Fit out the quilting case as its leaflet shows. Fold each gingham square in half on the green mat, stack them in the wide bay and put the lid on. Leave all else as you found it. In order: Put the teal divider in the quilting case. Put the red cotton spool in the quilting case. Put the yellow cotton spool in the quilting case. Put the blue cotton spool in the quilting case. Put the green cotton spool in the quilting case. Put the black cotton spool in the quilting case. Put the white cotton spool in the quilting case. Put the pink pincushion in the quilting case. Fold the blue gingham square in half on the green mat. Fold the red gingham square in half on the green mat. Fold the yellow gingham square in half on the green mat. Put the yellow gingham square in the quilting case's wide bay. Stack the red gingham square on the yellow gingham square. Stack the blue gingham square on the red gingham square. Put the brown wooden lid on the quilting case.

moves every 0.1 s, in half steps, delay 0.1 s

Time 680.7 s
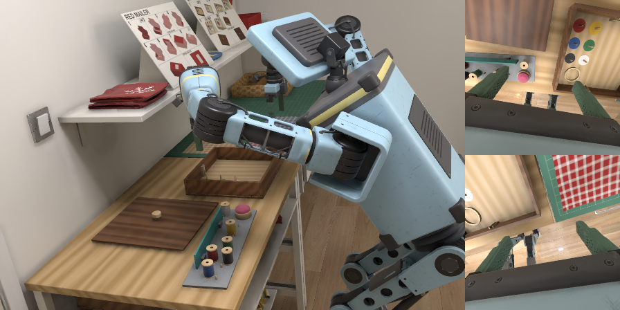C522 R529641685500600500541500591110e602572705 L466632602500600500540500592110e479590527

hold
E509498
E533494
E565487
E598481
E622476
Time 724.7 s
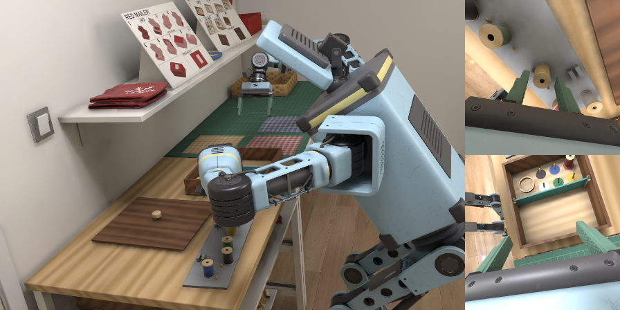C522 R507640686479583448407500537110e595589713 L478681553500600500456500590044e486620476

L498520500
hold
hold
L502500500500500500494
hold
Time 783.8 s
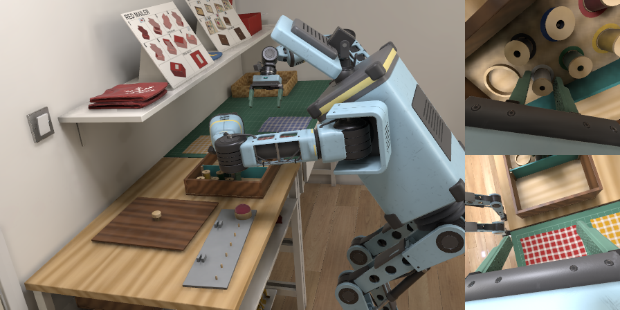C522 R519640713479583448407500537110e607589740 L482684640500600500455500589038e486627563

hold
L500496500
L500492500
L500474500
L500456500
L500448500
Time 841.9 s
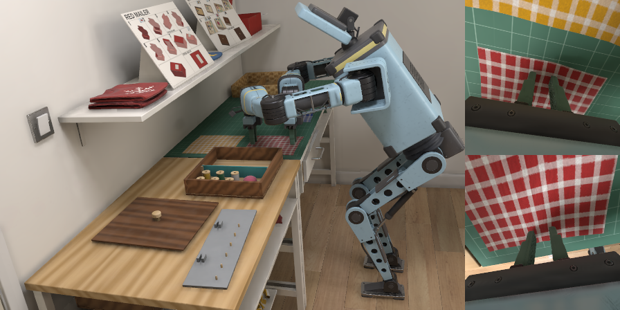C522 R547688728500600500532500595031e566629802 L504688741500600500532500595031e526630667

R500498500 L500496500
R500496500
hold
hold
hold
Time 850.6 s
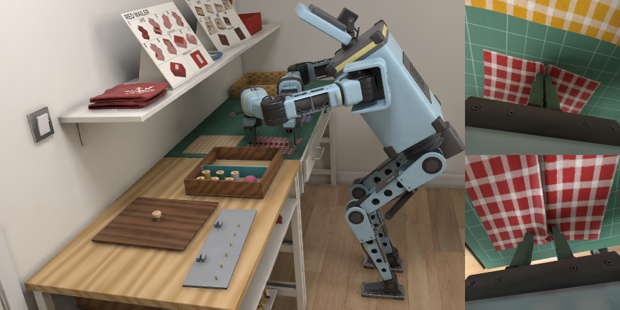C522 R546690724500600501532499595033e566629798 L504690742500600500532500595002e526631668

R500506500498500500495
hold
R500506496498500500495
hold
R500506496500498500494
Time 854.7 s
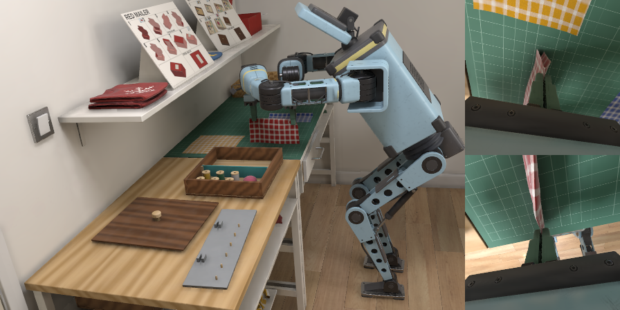C522 R550669736500600500532500595002e567619811 L508665753500600499532500595002e525618678

R516500545e512494545 L516500545
R514500545 L514500543
R514500545 L514498545
R514500545 L516500545
R514500545 L516500545
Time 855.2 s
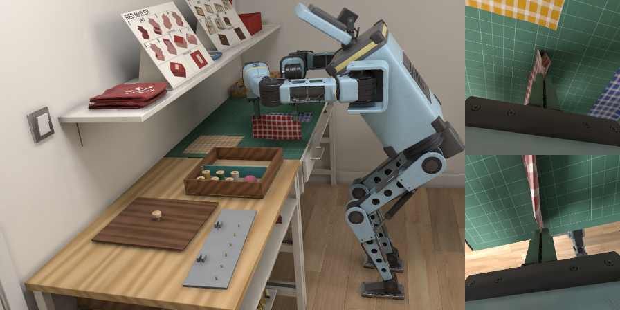C522 R554669748500600500532500595002e571619823 L512665765500600499532500595002e526618690

R516500543 L516500543
R516502541 L514504541502502500500
R513506537 L511506537
R511510535 L511512535
R509514533 L511514533
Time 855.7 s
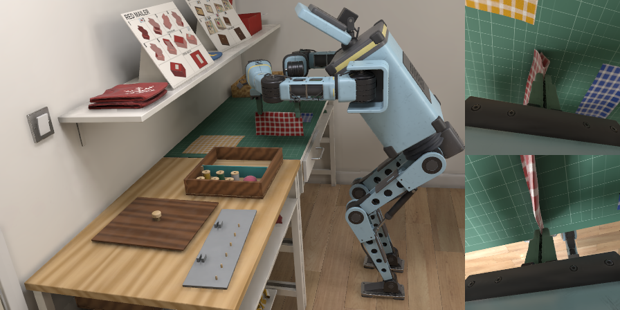C522 R558670759500600500532500595002e576620834 L516666777500600500532500595002e529618701

R511516531 L513520531
R511520529e519504528 L511524529
R509524527 L509528527
R509524527 L509528527
R508526523 L508530525
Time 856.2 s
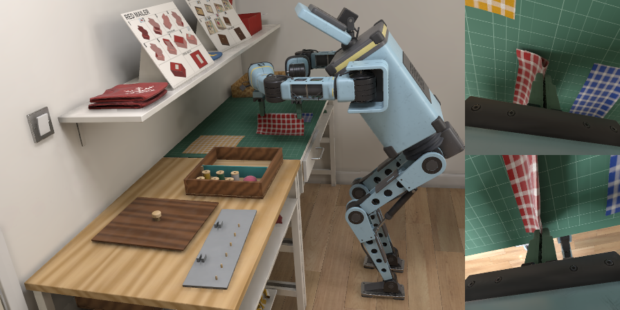C522 R561674768500600500532500595002e581622842 L519672785500600500532500595002e532621709

R508526521 L508530521
R506526520 L508532519
R506526520 L506532520
R506526518 L506530518
R505526516 L505528516
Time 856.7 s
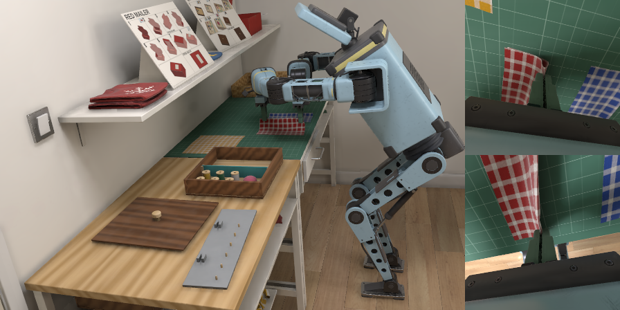C522 R563682774500600500532500595002e585627848 L521680791500600500532500595002e535625715

R505522514 L505526514
R505520514 L505524514
R503516512 L505520512
R503514510 L503516510
R503510506 L501510506
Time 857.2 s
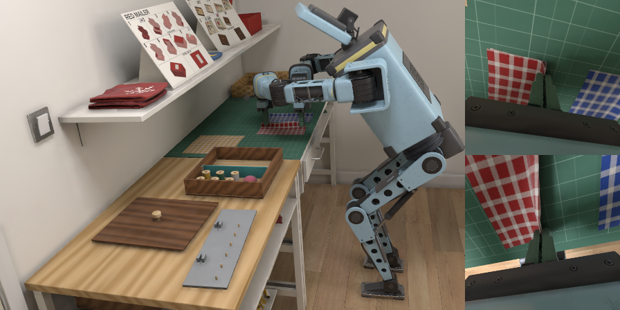C522 R564688778500600500532500595002e588630851 L523687795500600500532500595002e538628719

R502506504 L503506506
R500502502 L500504502
hold
hold
R500500500
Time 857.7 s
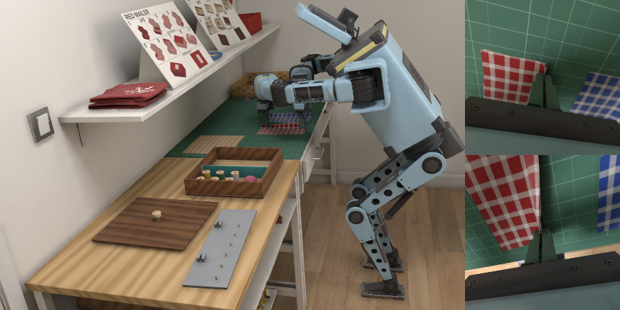C522 R564689779500600500532500595002e589631852 L523689796500600500532500595002e539629720

R500500502500500500510 L500500502500500500510
R503500508500500500508 L503498506500500500508
R505498514500500500511 L503498508500500500511
R506498518 L503498510
R506498518500500500513 L503498510500500500518
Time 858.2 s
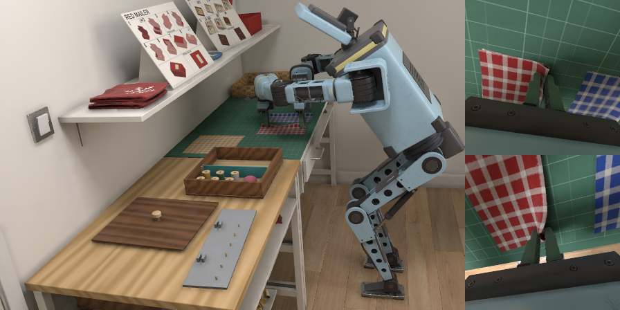C522 R565689780500600500532500595017e591631853 L523689797500600500532500595012e540629721

R506498518 L505496512
R505496516500500500507 L505496510500500500507
R505496514e511488511 L503496508
R505494512500500500507 L501494508500500500507
R503494512 L503494508
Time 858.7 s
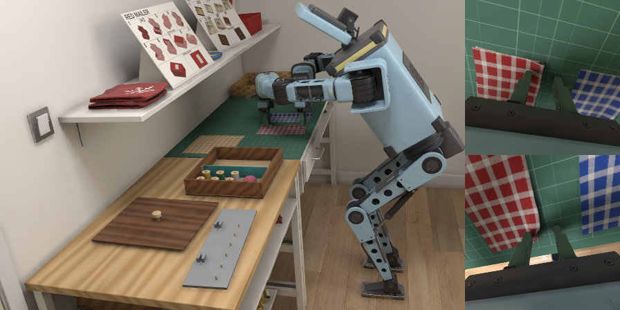C522 R566688785500600500532500595037e594629857 L524688799500600500532500595037e542628724

R503492512 L503492506
R503482506 L500482502
R500472498 L500472498
R497462494 L500462496
R497456492 L498456496
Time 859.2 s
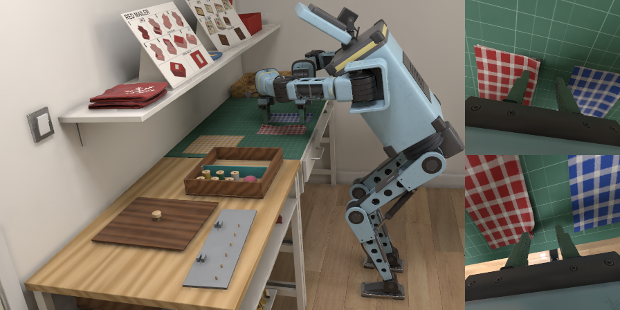C522 R567684787500600500532500595044e596627858 L524684800500600500532500595044e542626725

R499460494 L498460496
R500472496 L500472498
R500486498 L500486500
hold
hold
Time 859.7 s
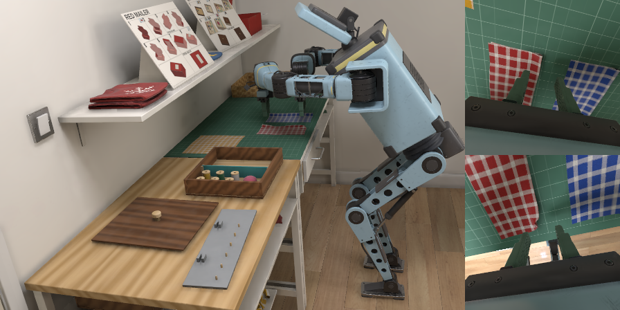C522 R567675785500600500532500595044e594622857 L524675800500600500532500595044e541621725

hold
L486504483500500500506
L471506465500500500515
L453510446
L446512437500500500509
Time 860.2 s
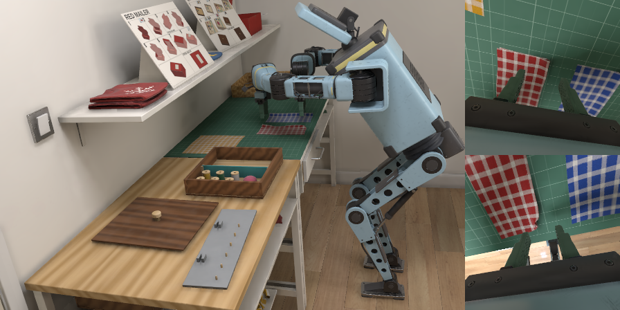C522 R567675785500600500532500595044e594622857 L520676795500600500532500595059e539622721

L442512433
L442512435500500500509
L442512435
L444512433500500500510
L444512433
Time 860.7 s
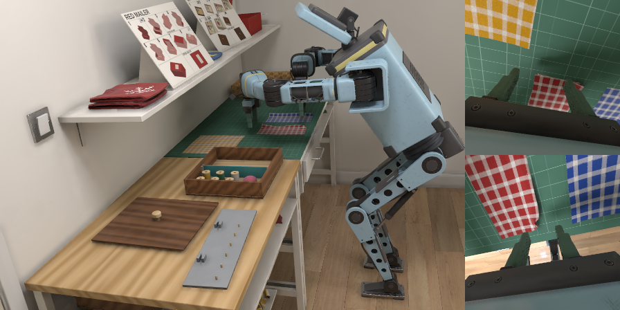C522 R567675785500600500532500595044e594622857 L504679776500600500532500595084e531624705

L442512433500500500509
L442512435
L442512435498500500509
L442512435
L444510437500500502505
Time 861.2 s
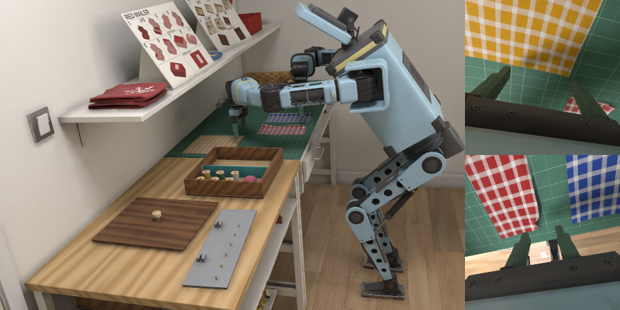C522 R567675785500600500532500595044e594622857 L489683758501600500532500595105e527625692

L455508448
L468506463
L484504481
hold
L500500500
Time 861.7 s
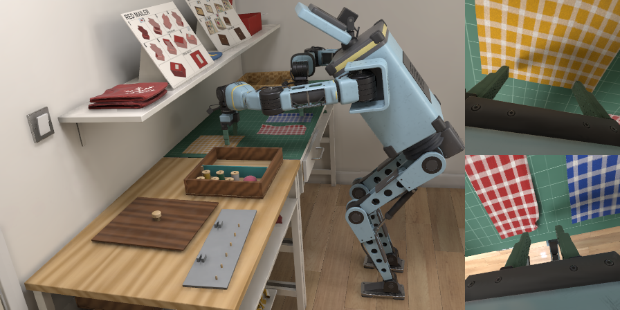C522 R567675785500600500532500595044e594622857 L480684748500600500532500595110e526626686

hold
L500502500
L500510500
L500518502
L500522502
L500520500
L500514500
